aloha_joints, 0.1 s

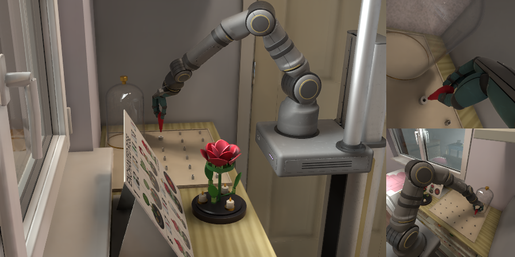R joints -8 28 -26 108 -36 25 78, 506 -182 103, 0 0 -100, 50 -86 0, 13, tips 13 26 104, 17 51 105, 4 52 105. Torso joints 587. Base. Camera 612 1474 711, -13 -92 -37, -99 13 1
[-0.147, 0.490, -0.460, 1.877, -0.628, 0.433, 1.353, 0.16, 0.013, 0.026, 0.104, 0.017, 0.051, 0.105, 0.004, 0.052, 0.105, 0.587, 0.000, 0.000, 0.000]

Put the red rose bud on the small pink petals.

[-0.144, 0.481, -0.456, 1.875, -0.624, 0.443, 1.343, 0.01, 0.014, 0.042, 0.099, 0.017, 0.040, 0.101, 0.004, 0.047, 0.103, 0.587, 0.000, 0.000, 0.000]
